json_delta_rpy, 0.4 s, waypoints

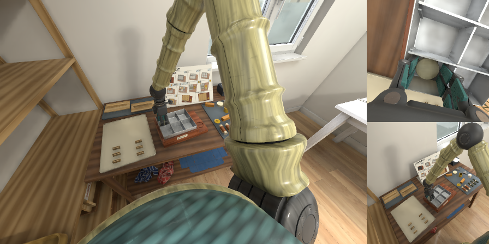R 667 -238 75, -1 0 -100, -99 15 1, 55. Head -33 46. Camera 118 -44 651, 59 -38 -72, -54 -84 0

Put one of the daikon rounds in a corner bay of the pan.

{"arm": {"position": {"x": -0.3, "y": -0.1, "z": 24.7}, "grip": 0.50}, "head": {"pan": 0.1, "tilt": 0.0}}
